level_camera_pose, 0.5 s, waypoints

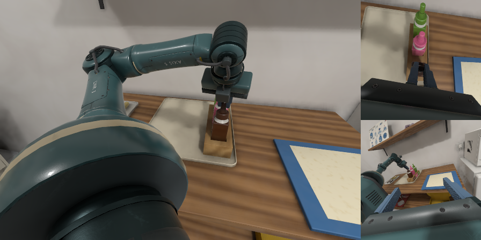R 404 139 -188, -12 7 99, 99 7 12, 110. L 131 223 427, 20 83 51, 93 0 -36, 14. Base. Head 61 34. Camera 404, 0 56 83, 100 0 0
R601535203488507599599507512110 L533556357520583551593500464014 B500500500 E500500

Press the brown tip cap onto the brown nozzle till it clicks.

L533556357520584550593500463040
